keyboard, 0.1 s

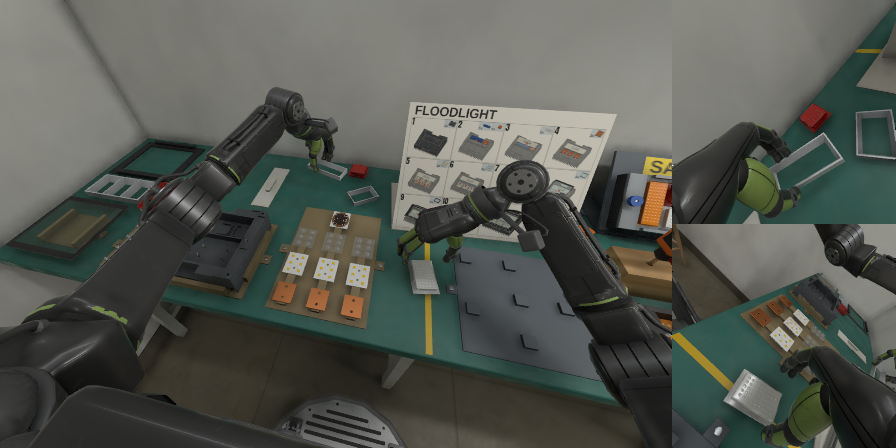R 191 455 311, -1 100 0, -100 -1 3, 73, tips 15 3 125, 24 90 125, 6 91 125, -10 40 66, -22 39 60. L -43 434 624, 0 100 -1, -49 -1 -87, 39, tips 15 -20 124, 23 -74 125, 6 -74 125, -10 -43 56, -22 -42 51. Base. Head 12 48. Camera 507, 0 75 67, 100 0 0

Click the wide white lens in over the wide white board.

R> f6 s3 x8 thumb 0 1 0 index 0 -3 0 middle 0 -3 0 L> x15
